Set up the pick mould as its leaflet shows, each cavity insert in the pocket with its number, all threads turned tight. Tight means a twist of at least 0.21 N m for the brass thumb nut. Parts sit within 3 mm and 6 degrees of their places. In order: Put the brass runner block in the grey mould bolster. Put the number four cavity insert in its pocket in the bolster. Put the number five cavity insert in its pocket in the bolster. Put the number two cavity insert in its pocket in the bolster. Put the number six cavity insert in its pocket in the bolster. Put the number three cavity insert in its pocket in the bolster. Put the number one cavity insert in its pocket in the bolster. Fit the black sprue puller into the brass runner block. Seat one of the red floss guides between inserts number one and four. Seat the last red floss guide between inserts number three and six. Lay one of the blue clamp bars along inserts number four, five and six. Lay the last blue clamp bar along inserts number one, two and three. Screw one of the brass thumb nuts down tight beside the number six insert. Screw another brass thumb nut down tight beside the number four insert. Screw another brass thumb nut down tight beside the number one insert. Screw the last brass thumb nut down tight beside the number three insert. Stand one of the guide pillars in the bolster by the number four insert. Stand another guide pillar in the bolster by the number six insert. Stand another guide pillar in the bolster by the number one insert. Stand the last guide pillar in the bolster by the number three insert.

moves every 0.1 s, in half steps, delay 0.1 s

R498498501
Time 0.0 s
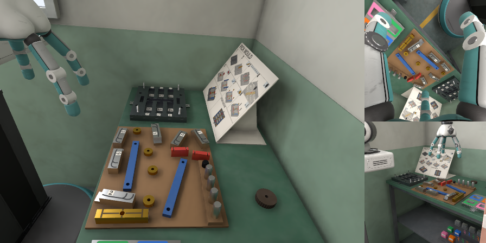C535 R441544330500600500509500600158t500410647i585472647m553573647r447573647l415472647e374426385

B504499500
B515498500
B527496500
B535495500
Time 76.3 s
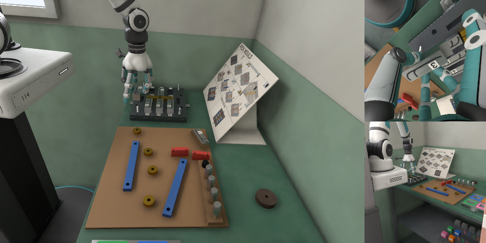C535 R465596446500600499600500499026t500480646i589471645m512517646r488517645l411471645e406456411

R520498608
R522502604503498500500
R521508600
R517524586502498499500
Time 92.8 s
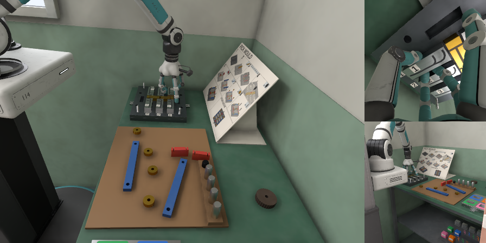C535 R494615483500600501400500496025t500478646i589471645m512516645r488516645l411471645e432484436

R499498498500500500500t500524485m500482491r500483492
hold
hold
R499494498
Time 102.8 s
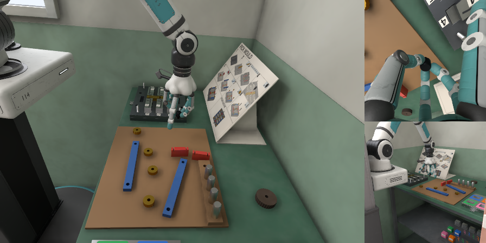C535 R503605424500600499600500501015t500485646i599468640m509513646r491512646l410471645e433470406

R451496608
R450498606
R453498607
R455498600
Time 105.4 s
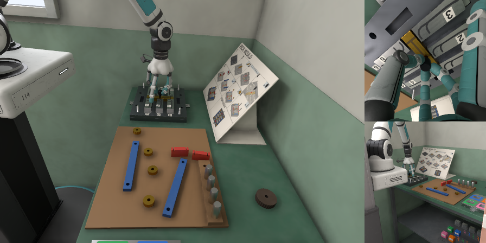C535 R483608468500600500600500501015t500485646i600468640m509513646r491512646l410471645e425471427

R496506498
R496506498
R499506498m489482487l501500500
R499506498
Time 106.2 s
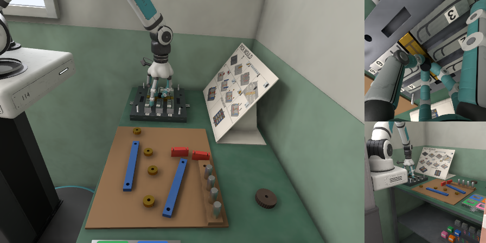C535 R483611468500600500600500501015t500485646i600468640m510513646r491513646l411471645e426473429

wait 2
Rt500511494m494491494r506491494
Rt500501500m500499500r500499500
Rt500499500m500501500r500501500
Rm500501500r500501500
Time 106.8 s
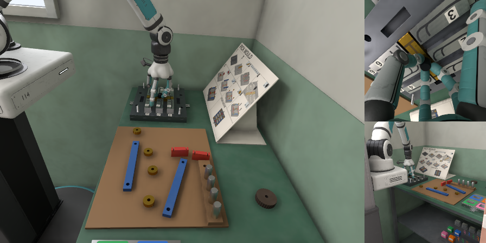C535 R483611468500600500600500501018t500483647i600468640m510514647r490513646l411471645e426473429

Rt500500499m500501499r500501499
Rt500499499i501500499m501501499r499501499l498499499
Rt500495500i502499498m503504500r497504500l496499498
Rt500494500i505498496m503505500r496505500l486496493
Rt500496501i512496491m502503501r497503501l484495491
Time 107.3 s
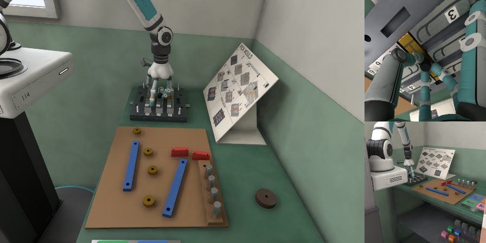C535 R483612468500600500600500501022t500481646i598468641m511515646r489515646l410471644e427473429

Rl487496492
Ri508497494l490496492
Rl492497493
Ri504499496
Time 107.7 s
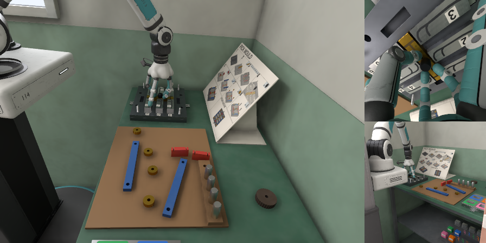C535 R483612468500600500600500501030t500477647i607465634m513518647r486518646l394465635e426473429

Ri505499496
Ri504499496
R500494493500496500500l499500499
R503486483500492500500
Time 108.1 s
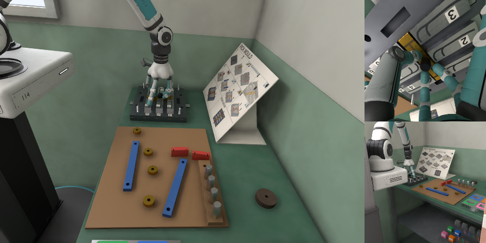C535 R483612468500600500600500501030t500477647i612464630m513518647r486518646l388463630e426473429

R512472465500482500500
R523454442501470502500
R536444419501460502500
R543442401500454500500
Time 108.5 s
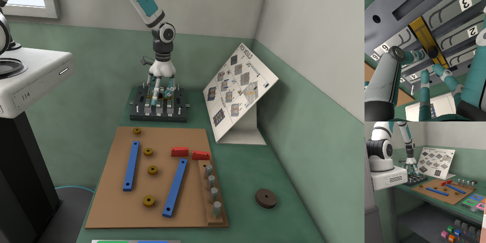C535 R486606461500600500599500515030t500477647i612464629m513518647r486518646l388463629e425470423

R546452392498450501500
R548466388498450501500
R550480387499450498500
R547492386499450498500
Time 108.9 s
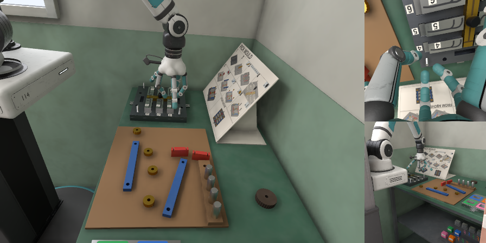C535 R497596438499600501587501549030t500477647i612464629m513518647r486518646l387463629e425466412

R547498386500450500500
R548498388500450500500
R548500388499448498500
R548504388499448498500
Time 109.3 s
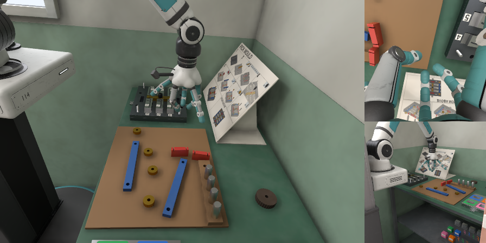C535 R508595414499600501563500578030t500477647i612464629m513518647r486518646l387463629e430468402

R546514392499450498500
R542530400499452498500
R535540414499458498500
R526546436499468498500
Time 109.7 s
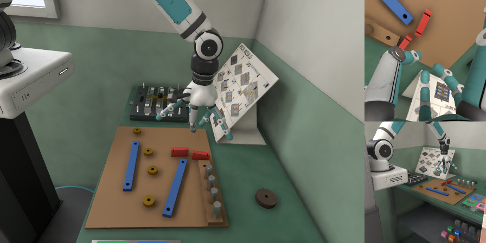C535 R519599391499600501530500596030t500477647i612464629m513518647r486518646l387463629e438474392

R514540461499478498500
R505528482
R501514494
hold
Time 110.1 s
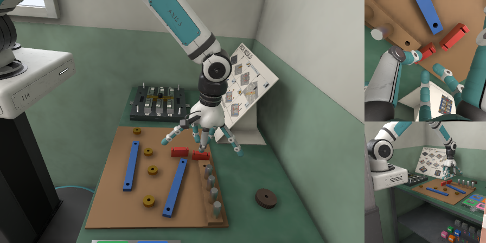C535 R523608381499600500513500599030t500477647i612464629m513518647r486518646l387463629e444481388

R497500500500500500500
R497498500
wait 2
R500502500
R500506500499498498500
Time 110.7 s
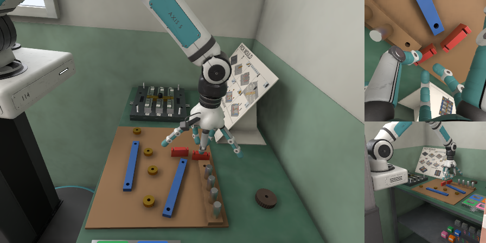C535 R523609381499600500513500599030t500477647i612464629m513518647r486518646l387463629e444481388

R500514500
R499520498
R499526498
R499524498
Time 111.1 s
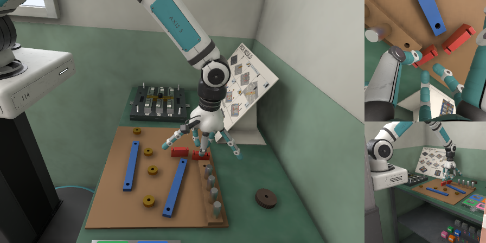C535 R523612381500600500512500599030t500477647i612464629m513518647r486518646l387463629e446483388

R499518498
R499510498
hold
hold
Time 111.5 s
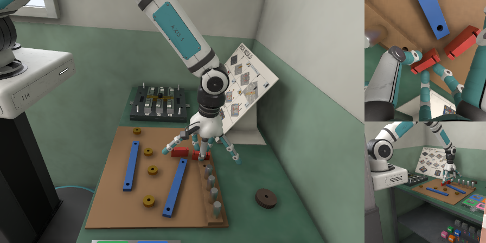C535 R523616381500600500512500599030t500477647i612464629m513518647r486518646l387463629e447485388

hold
Rt500504500m498497500r502498500
Rt500505500m497495500r503496500
Rt500505500m497495500
Rt500505500m496495500r503496500
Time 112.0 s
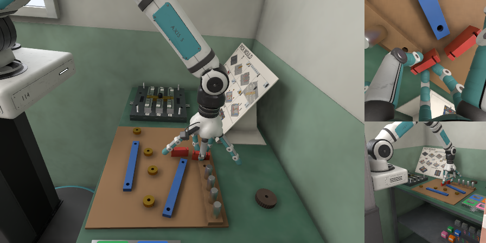C535 R523616381500600500512500599023t500481647i612464629m512516647r488516647l387463629e448485388

Rt500505500m496495500r503496500
Rt500505500m496495499r503496500
Rt500501500m499498499r503496500
Rt500502498m498497498r501499499
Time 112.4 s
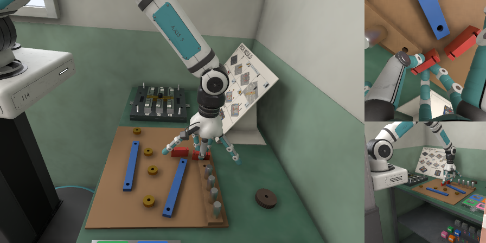C535 R523616381500600500512500599014t500485648i612464629m508512648r491512647l387463629e447485388

Rt500511494i498501502m494491494r505493495l503501502
Rt500519488i495501504m490485490r509488490l506502505
Rt500524484i494502505m487482486r512483487l506502505
Rt500524484i494502505m487481486l506502505
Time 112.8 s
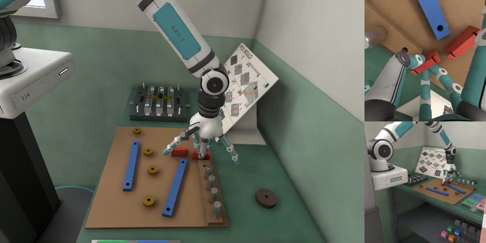C535 R523616381500600500512500599011t500486646i610464632m507511647r493511646l391465632e448486388

Ri494502505m488481486l506502505
Ri494502505r510483488l506502504
Ri494502504l506502504
Ri494502504l506502504
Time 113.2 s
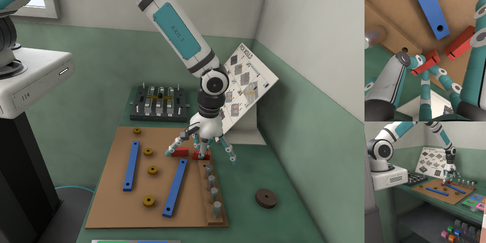C535 R523616381500600500512500599010t500487646i603467637m506511647r493511646l398467638e448486388

Ri493502504m489480486l507502504
R496494498i493502504l507502504
R496486498i493502504l507502504
R497470502502498499500i494502503l505502503
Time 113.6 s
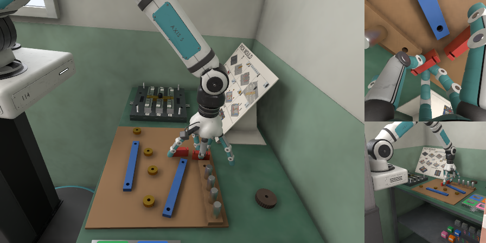C535 R523616381500600500512500599010t500487646i595469642m507511647r493511646l406469642e447485388

R497452507502496499500
R493440522500486500500
R488438545500470500500
R482444571500454500500
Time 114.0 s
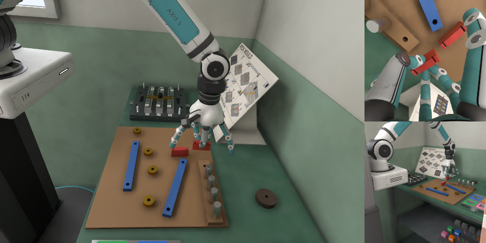C535 R522606385500600500504500600010t500487646i590471644m507511647r493511646l410471645e443480389

R478458594500444500500i499500501m490480486r509483488l501500500
R474476606500440500500
R472490613500438500500
R473496614501438502500
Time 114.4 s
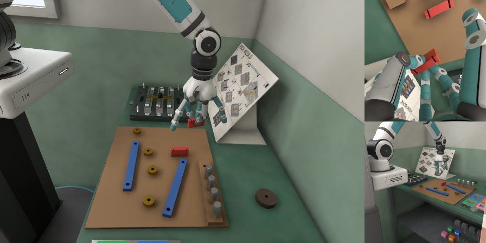C535 R518598406501600500462501593010t500487646i590471645m507510647r493511646l411471645e437473398

R471498616503438500500
R473496614502438499500
R473496614502440499500
R473498614500440500500m491479485r508482488
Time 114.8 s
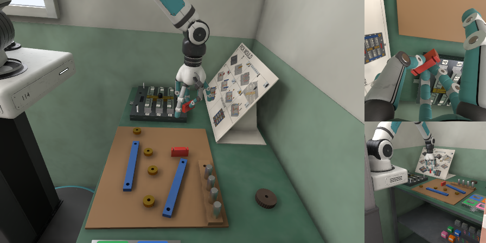C535 R512598431501600500424501565010t500487646i589471645m507510647r493511646l411471645e434472408

R473500614500438500500
R473508612500438500500
R475522603503440500500
R479534585503448500500
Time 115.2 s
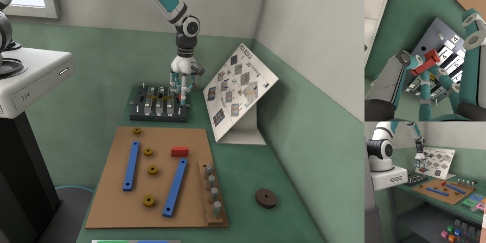C535 R506600456500600499403501524010t500487646i589471645m507510646r493510646l411471645e433474420

R484540560502460499500
R489536537502474499500
R494524516
R498512504500498500500
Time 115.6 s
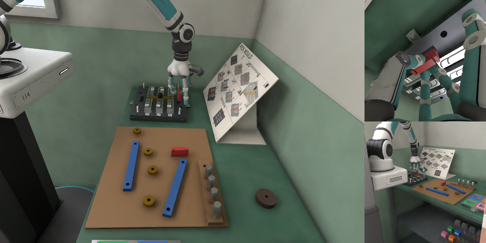C535 R504608469500600500400500497010t500487646i589471645m507510646r493510646l411471645e435480428

R497504500500500500500t500523484m492479486r507483488
hold
hold
hold
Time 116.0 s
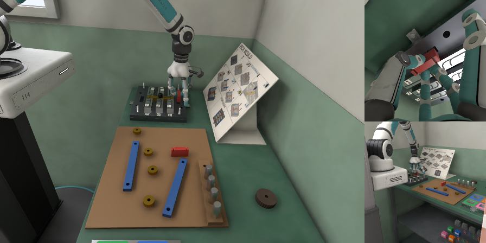C535 R504610469500600500400500497010t500486646i589471645m507510646r493510645l411471645e435482429

R498498497497502502500
R498500497493502505500
R497504500
R497504500
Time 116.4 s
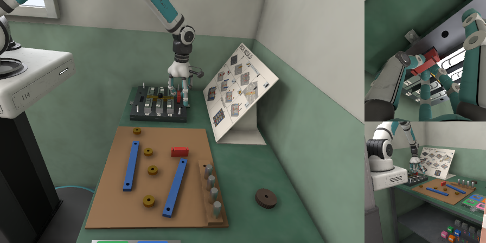C535 R504610469498600497400498498010t500486646i589471645m507510646r493510645l411471645e436483429

R498504497
R498504497
R498506497t500524484m492478486r506482489
R499506498
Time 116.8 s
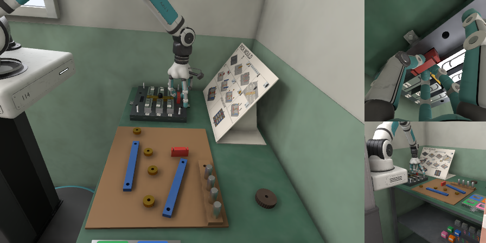C535 R503612469498600497400498498010t500486646i589471645m507510647r493510645l411471645e437484430

R499506498
R497506500
hold
Rt500523484m493479486r506483489
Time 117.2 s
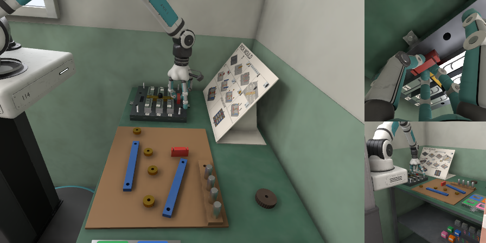C535 R503614469498600497400498498010t500486646i589471645m507510647r492510646l411471645e437485430

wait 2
Rt500512493m496489494r503491495
Rt500501500m499500500r500499500
Rt500499500m500501500r500501500
Rm501501500r499501500
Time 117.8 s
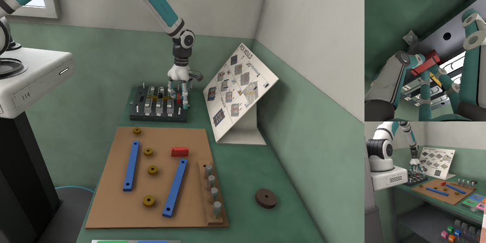C535 R503614469498600497400498498011t500485647i589471645m507510647r492511646l411471645e437485430

Rt500500499
Rt500500499m501500499r499501499
Rt500497499m503503499r497503499
Rt500497499
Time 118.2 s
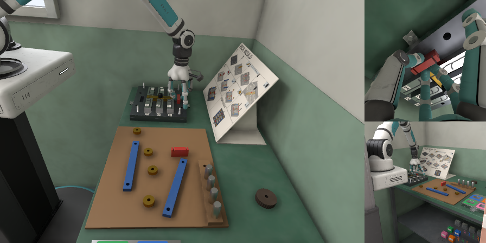C535 R503614469498600497400498498015t500483647i589471645m508512647r491512646l411471645e437485430

Rr498502500
Rt500500501
Rt500501500m501502501r500501501
Rt500501500
hold
Rr499502501
Rm501502502
R498496497
R497488495500502500500r499502502
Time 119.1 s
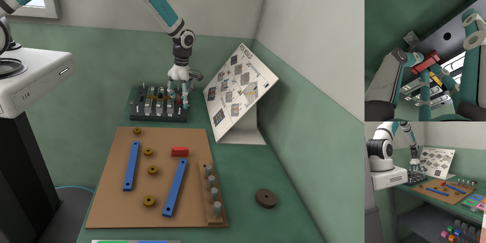C535 R503613469498600497400498498019t500481646i589471645m510513646r490514645l411471645e437485430

R497478485502508499500
R499466467502518499500i503499499r500501501l497499499
R501460443502532499500i513496493m501501499l488496494
R501464418503544498500i513496492l487496492
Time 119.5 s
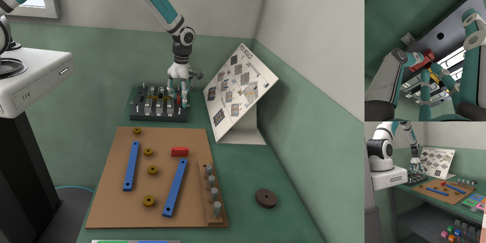C535 R503610466499600498400499505022t500481646i590470645m511515648r489516647l410471645e436481428

R502476398503552498500i512496492l485495490
R501488387502556499500i509497493l488496491
R500496382500556500500i510497492l491497493
R499498381498556501500i508498493l494498495
